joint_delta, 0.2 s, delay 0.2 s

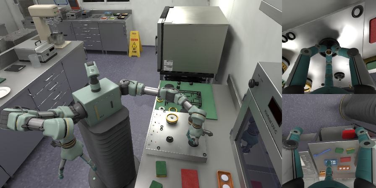R joints -22 133 39 97 -87 114 84, 416 -346 352, 0 0 -100, 0 100 0, 142, tips 0 -82 147, 71 41 147, -71 41 147. L joints 85 37 -75 61 -141 121 -61, 620 328 91, 0 0 -100, 73 -68 0, 14, tips 0 15 145, 14 -8 145, -12 -7 145. Torso joints 395. Base. Camera 969 -428 1080, -60 53 -60, 68 73 -5

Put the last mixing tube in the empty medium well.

R499501500499500500499500 L497500501499500496501498t500501500i500499500m500499500 B500500500
